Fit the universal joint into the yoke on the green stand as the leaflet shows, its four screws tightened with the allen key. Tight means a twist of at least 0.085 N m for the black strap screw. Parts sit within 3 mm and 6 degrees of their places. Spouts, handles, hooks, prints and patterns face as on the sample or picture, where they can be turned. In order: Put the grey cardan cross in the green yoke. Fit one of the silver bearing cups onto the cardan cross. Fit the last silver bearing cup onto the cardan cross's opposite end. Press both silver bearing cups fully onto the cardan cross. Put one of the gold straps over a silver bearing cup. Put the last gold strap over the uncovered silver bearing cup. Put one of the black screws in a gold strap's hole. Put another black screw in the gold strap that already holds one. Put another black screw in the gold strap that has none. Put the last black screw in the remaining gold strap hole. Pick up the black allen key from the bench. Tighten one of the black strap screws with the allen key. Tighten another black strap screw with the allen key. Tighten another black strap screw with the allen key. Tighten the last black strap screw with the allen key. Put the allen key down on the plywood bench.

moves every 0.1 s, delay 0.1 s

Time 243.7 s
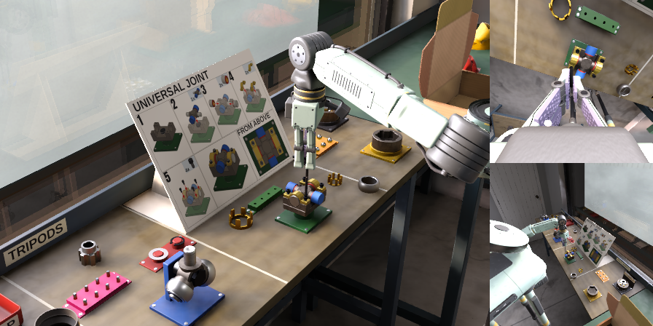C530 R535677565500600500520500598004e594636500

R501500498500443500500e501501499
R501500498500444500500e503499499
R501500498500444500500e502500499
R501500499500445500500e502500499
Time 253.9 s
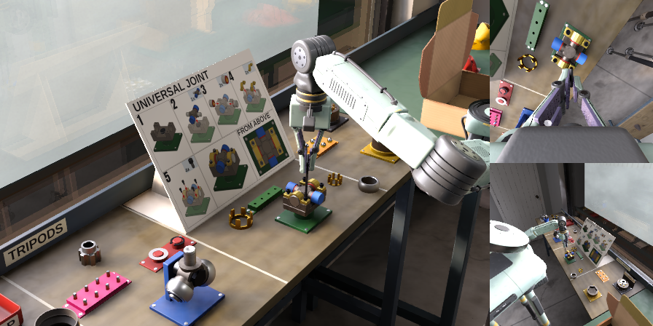C530 R536679565500600500597500477004e590645498

R501500499500558500500e501501499
R501500499500558500500e502499499
R501500498500557500500e501501499
R501500498500555500500e503498499
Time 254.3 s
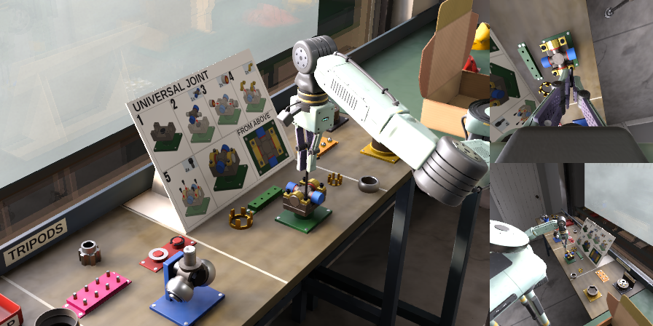C530 R537679565500600500551500414004e590645498

R500500498500557500500e503498499
R500500498500556500500e501501499
R499500498500555500500e494511499
R499500499500547500500e492514499
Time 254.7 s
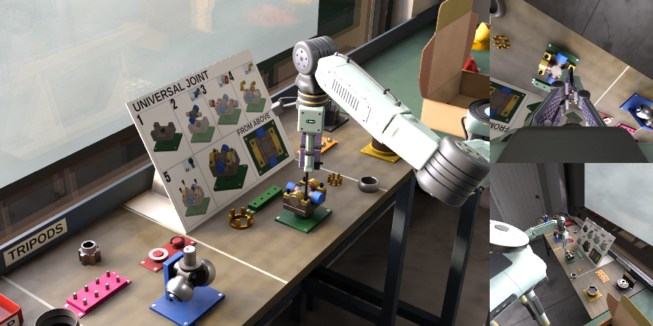C530 R537679564500600500474500404004e591645497

R499500499500534500500e500500500
R500497500500515501500
R500494500500496501500e507487501
R500495501500477500500e508484502
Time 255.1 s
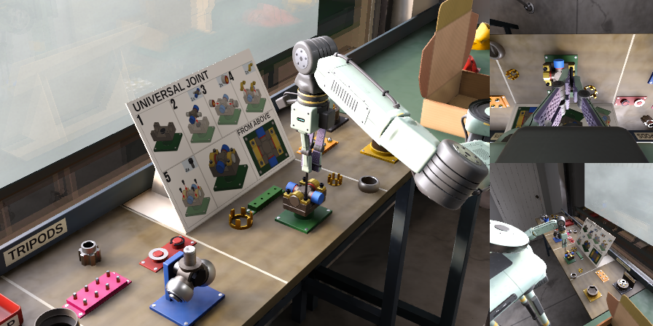C530 R537678564500600500440500420004e590647497

R501498501500462500500e507486502
R501500502500451500500
R500500502500447500500e511481503
R500500501500444500500e509483504
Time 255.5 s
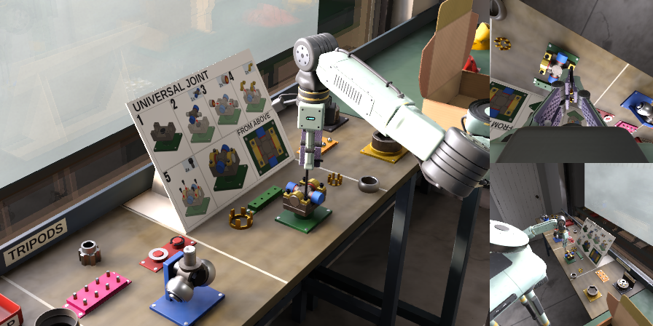C530 R537677564500600500490500400004e593641498

R500499502501444500500e506489503
R499500502501445500500e500499501
R498500501500444500500e499498502
R498500501500443500500e498500501
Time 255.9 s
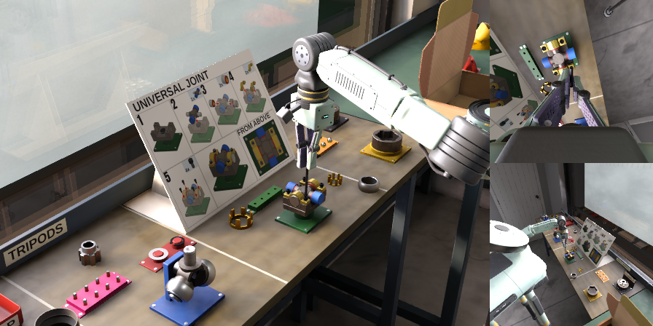C530 R536677565500600500563500423004e596636499

R499500501500443500500e496503500
R499500501500444500500e497502500
R498500501500444500500e498500501
R498500500500443500500e499500501
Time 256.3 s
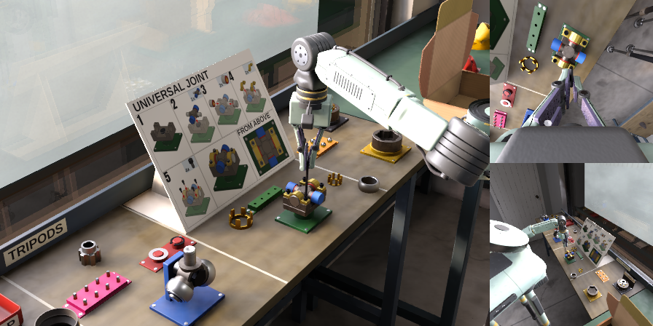C530 R536677565500600500600500491004e594637499

R498500499500443500500e501498501
R498500499500444500500e500500500
R498500499500443500500e500499500
R499500499500443500500e499501500
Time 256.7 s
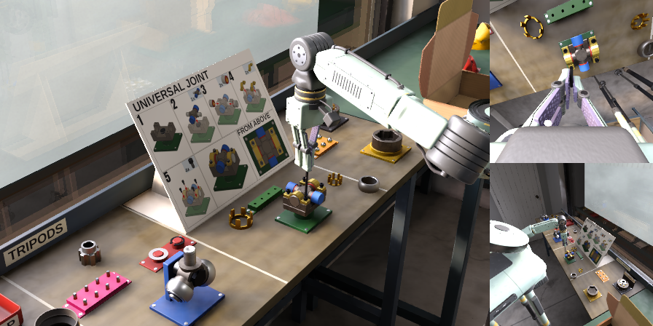C530 R535677565500600500576500565004e594636500

R499500498500443500500e500501499
R499500498500444500500e502499500
R500500498500444500500e501501499
R500500498500444500500e503499499
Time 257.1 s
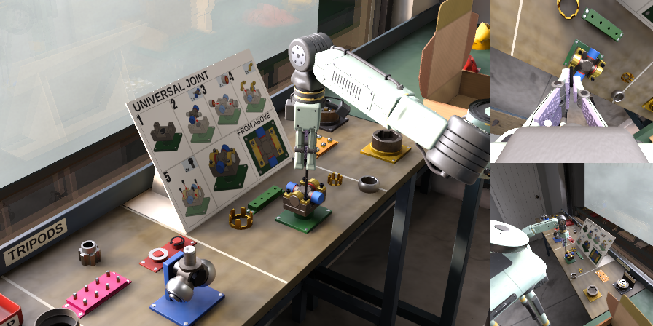C530 R535677564500600500507500600004e594636500

R501500498500443500500e502500498
R501500498500444500500e501501498
R501500499500444500500e503499499
R501500499500444500500e503499499
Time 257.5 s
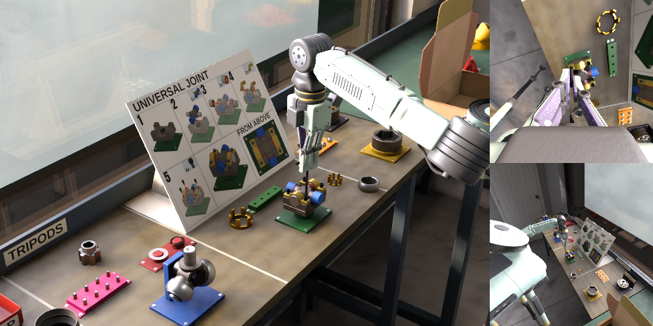C530 R535677564500600500433500575004e595636499

R502499499500446500500e501503498
R502500499500457500500
R501501499500471500500
R500503500500484500500
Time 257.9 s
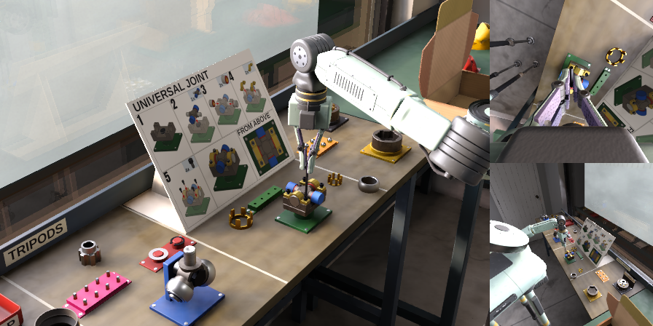C530 R536677563500600500401500517004e596636499

R500505500
R500504500
R500502500
hold
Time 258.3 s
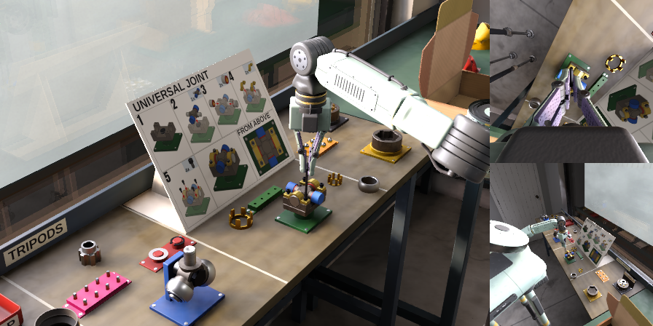C530 R536679563500600500400500508004e597635499

hold
R499500500500517500500
R499500500500536500500
R498500501500548500500e486522496
R498500501500553500500
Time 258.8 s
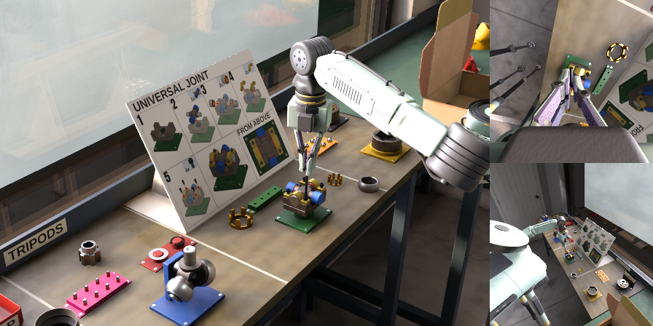C530 R535679563500600500408500539004e594639498

R498500502500556500500e491514499
R499500502500556500500e495507500
R499500502500556500500e498501501
R500500502500557500500e498503500
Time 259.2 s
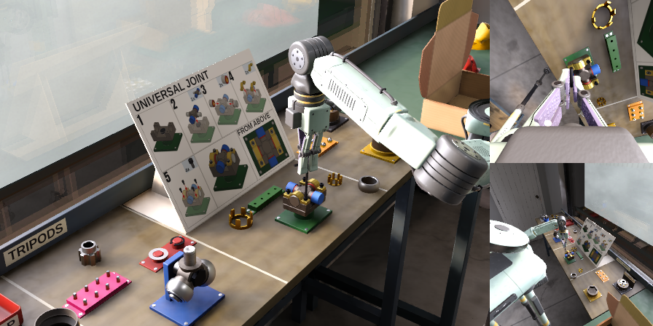C530 R535679564500600500462500592004e590645498

R500501502500557500500e501498500
R500501502500556500500e499502500
R501500502500556500500e500499500
R501500502500558500500e499502500
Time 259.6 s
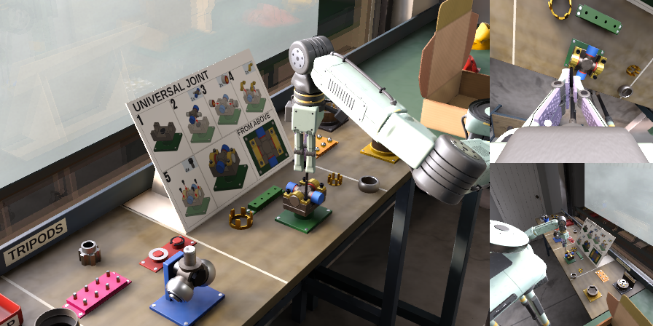C530 R535679565500600500539500592004e590645498

R501500501500557500500e501498500
R501500501500556500500e499503500
R502500501500556500500e500502499
R502500501500557500500e502499499
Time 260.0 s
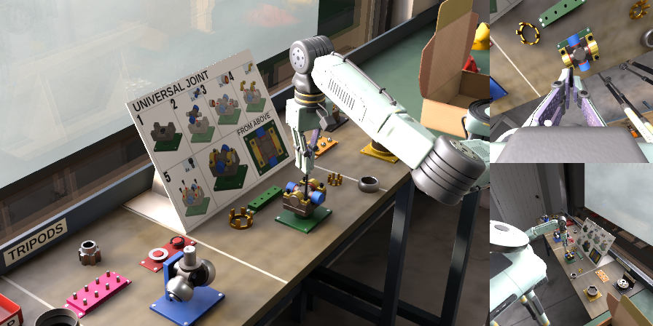C530 R535679565500600500593500536004e589645498

R502500500500556500500e502499499
R502500500500557500500e503497499
R502500499500557500500e502500499
R502500499500557500500e503498499
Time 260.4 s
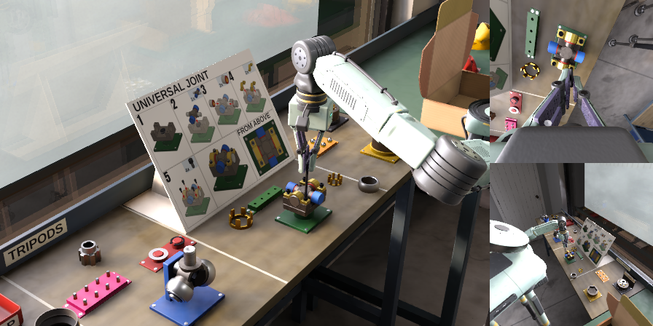C530 R536679565500600500591500458004e590645498

R501500498500556500500e500504498
R501500498500556500500e500502499
R500500498500557500500e501501499
R500500498500557500500e502500499
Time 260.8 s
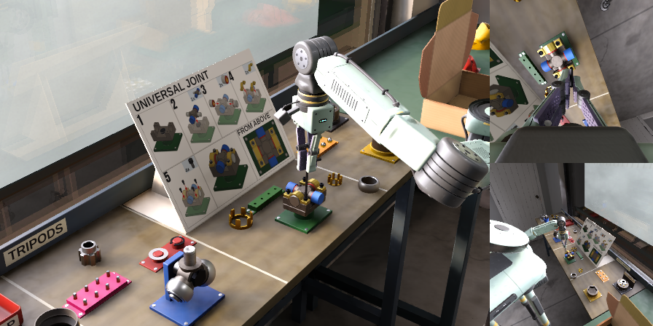C530 R537679565500600500534500406004e590646497

R500500498500556500500e503498499
R500500498500554501500e500503499
R499500499500547501500
R499499499499535500500e492513500
